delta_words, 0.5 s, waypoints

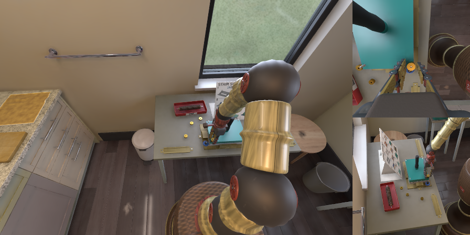R 243 854 468, 0 100 0, 8 0 -100, 33. Base. Camera 951, 0 80 60, 100 0 0

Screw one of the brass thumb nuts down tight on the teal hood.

R right 0 ccw 63 B500500500
